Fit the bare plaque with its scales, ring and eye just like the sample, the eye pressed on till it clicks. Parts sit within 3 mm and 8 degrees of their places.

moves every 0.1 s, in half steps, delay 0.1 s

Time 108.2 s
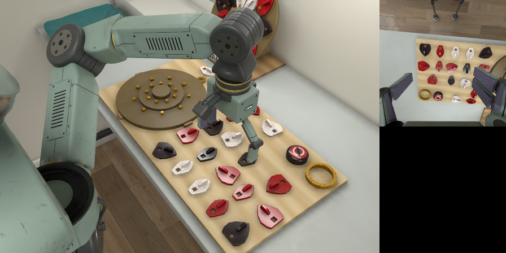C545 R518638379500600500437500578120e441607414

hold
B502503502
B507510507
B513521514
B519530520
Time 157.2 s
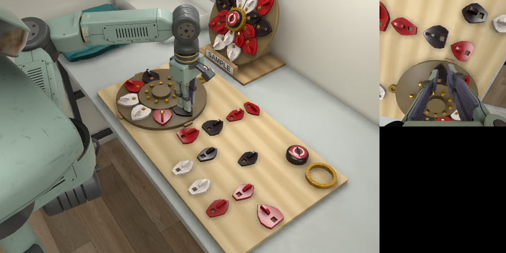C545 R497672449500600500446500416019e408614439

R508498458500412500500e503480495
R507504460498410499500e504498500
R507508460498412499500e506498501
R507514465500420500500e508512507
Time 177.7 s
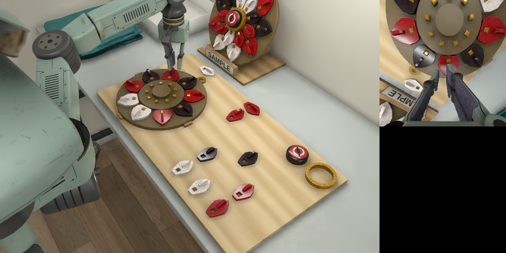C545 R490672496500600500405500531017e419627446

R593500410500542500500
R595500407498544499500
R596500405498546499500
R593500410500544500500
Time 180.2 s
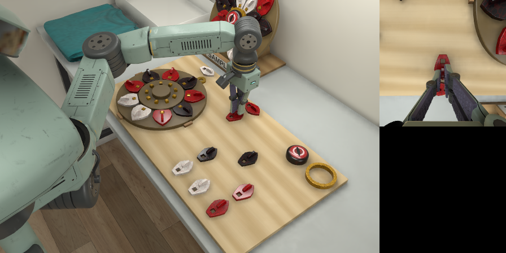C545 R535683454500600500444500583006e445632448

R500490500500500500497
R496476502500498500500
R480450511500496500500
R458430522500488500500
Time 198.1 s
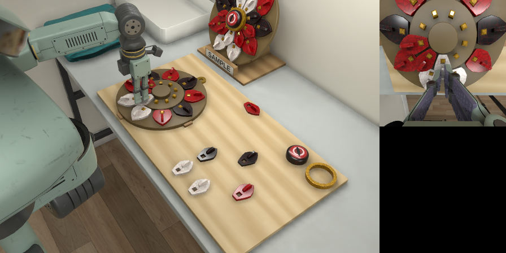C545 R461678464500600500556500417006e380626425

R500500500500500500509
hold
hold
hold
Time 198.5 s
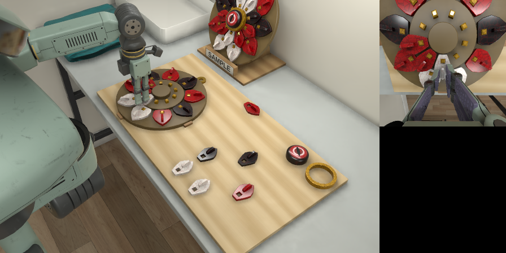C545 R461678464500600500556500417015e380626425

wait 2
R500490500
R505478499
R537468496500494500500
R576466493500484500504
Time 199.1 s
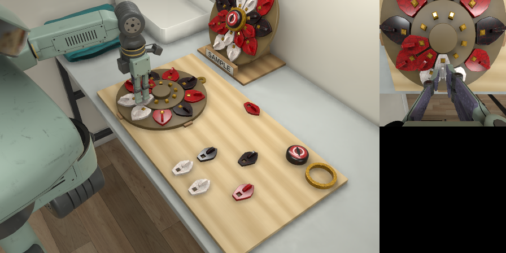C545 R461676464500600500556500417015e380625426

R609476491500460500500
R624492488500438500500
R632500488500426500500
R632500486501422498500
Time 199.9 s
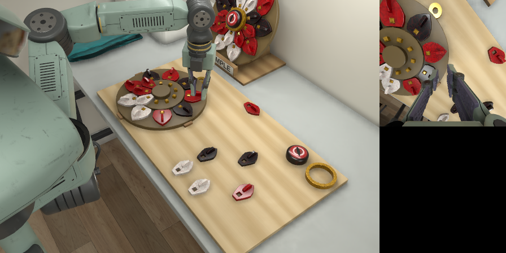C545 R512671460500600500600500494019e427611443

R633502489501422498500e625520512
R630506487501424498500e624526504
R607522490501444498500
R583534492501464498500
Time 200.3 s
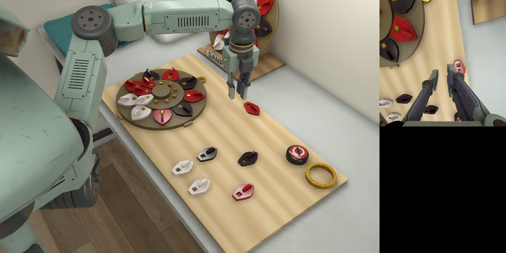C545 R539672458500600499589501546019e452614444

R545534498501484498500
R518524501
R501512503
hold
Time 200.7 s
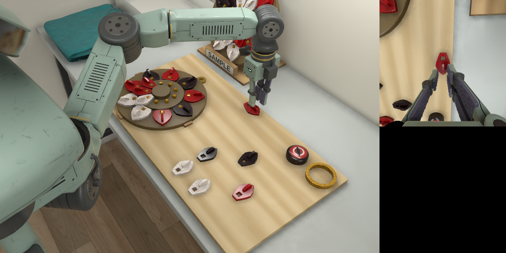C545 R547677457500600500584500555019e458617443

R499502502500500500500
R500500500
R500500500
hold
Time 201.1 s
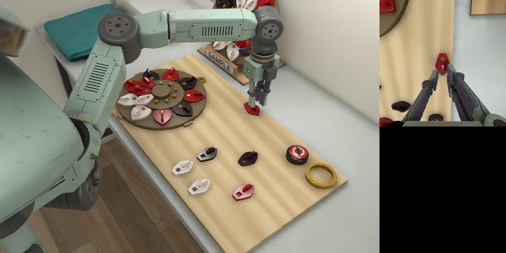C545 R547678457500600500584500555019e458617443

hold
R500512500
R500522500
R500526500
R500518500500500500487
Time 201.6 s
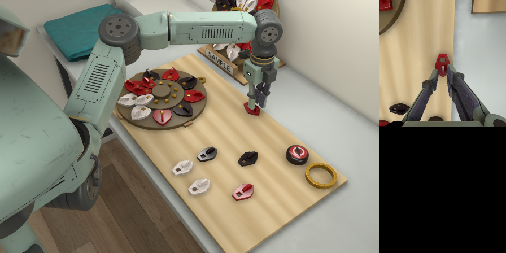C545 R547681457500600500584500555019e458618444

R500512500
R500506500
hold
hold
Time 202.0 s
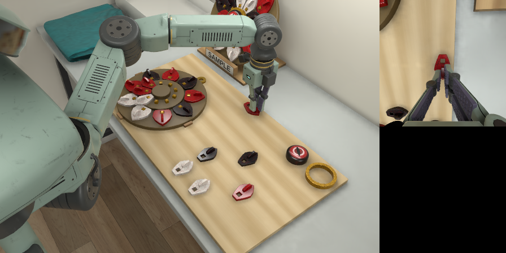C545 R547683457500600500584500555006e458619444

hold
R500490500500500500497
R496474500
R472444500500502500500
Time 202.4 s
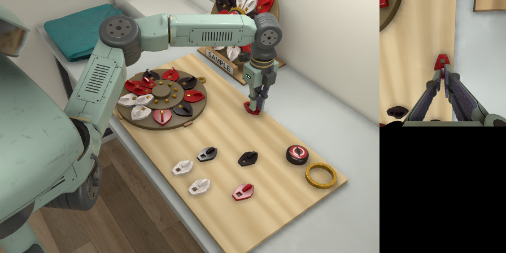C545 R547681457500600500584500555006e457618444

R440426500500508500500
R400434502500522500500
R372458502500538500500
R357482503499550502500
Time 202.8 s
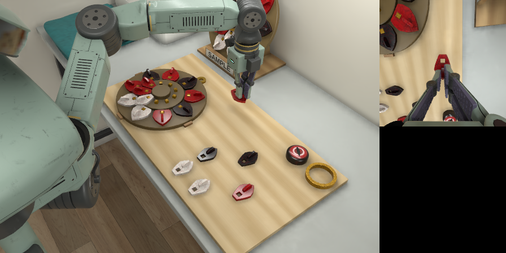C545 R529668457501600501591499542006e439611444

R351494502499554502500e357510492
R349500501499556502500
R354502501497556501500
R354502501499556502500
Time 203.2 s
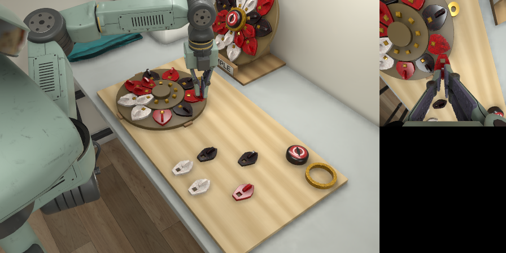C545 R499667457501600501600499505006e410613440

R358504502499554502500
R377518501498542503500
R405532501498528503500
R444534500499514502500
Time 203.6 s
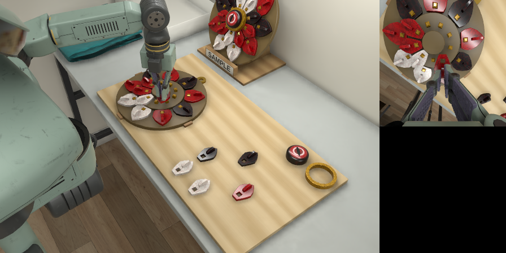C545 R474671457500600500597500475006e388619430

R477524500
R496512500
hold
hold
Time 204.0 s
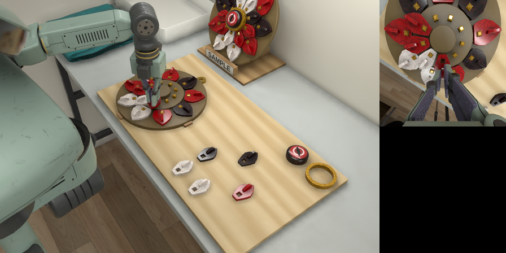C545 R471674457500600500596500473006e385621429

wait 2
R500508500
R500516500
R500520500
R500516500
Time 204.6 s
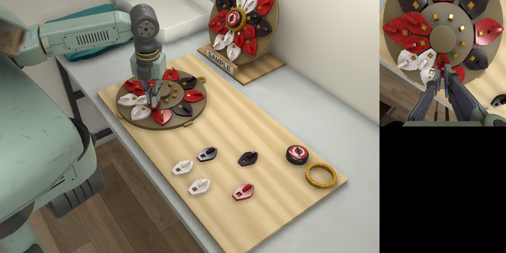C545 R471676457500600500596500473006e385622429

R500512500
R500504500
hold
hold
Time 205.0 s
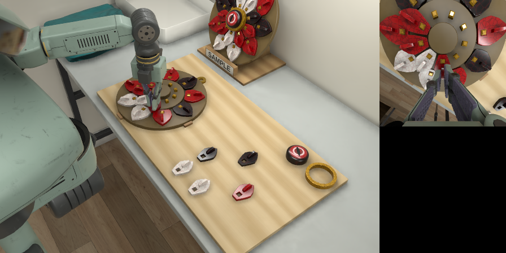C545 R471678457500600500596500473006e385623429

R500500500500502500509
hold
hold
hold
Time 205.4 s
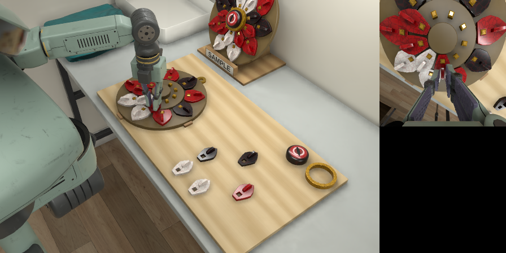C545 R471678457500600500596500472015e385623429

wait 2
R500490500
R503478495
R522468474500502500500
R544468447500506500504e530482515
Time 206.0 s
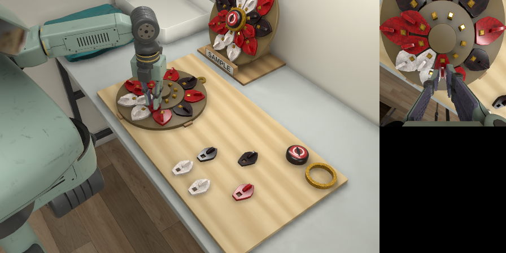C545 R472675456500600500596500472015e386621430

R566478425500514500500
R578490409500522500500
R584498403500528500500
R583500400498530499500
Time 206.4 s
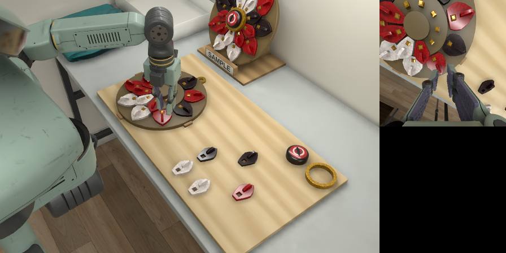C545 R486671440500600501592500461019e398617436

R584500403498532499500
R581500403498532499500
R585500401498532499500e610490529
R584502403498530499500e616492523
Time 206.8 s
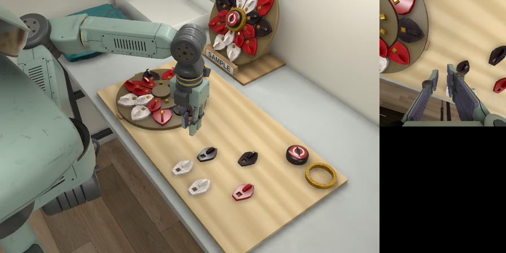C545 R503671420500600500581500441019e419614442

R582500406498530499500e619490513
R580500405500530500500e623488503
R581502403500530500500
R580506405498528499500
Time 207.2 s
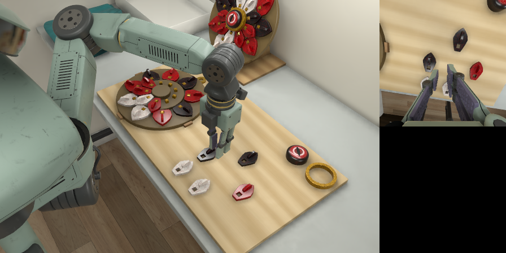C545 R520671401499600501567501425019e445611444

R567520423498520499500
R549532443499512497500
R528532468
R511522488
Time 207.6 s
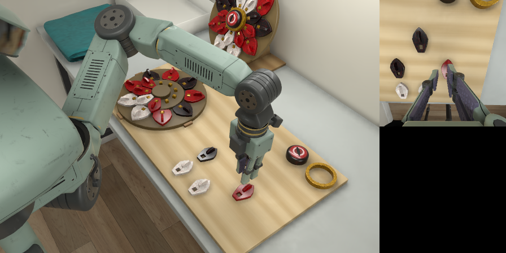C545 R533676386500600500556501417019e462612441

hold
R499504502
hold
hold
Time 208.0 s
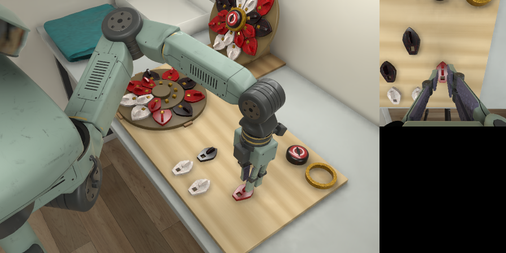C545 R534678385500600500556500417019e462612441

hold
R500512500
R500522500500502500500
R500524500
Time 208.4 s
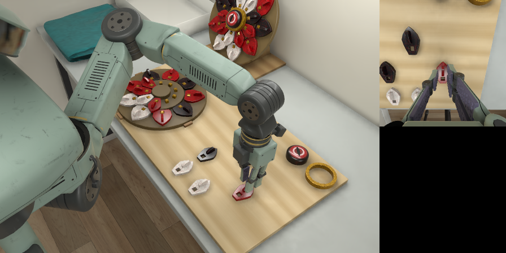C545 R533680385500600500556500417019e463613441

R500518500500500500487
R500512500
R500506500
hold
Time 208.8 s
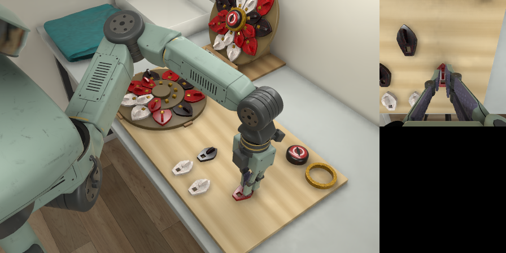C545 R533683385500600500556500417007e463614441

R500502500
hold
R500502500500500500497
hold
hold
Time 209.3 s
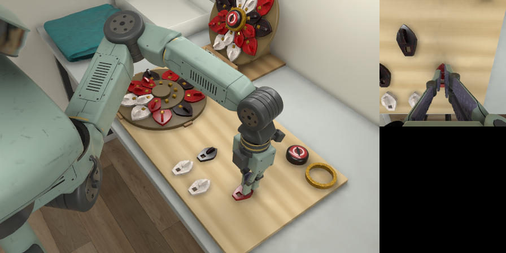C545 R533683385500600500556500417006e463614441

hold
hold
R500490500
R498474503
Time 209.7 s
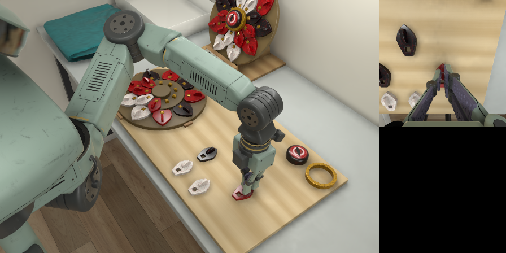C545 R533682385500600500556500417006e463614441

R484446523500504500500
R468428548500514500500
R448436579500538500500e409510522
R432458602500564500500
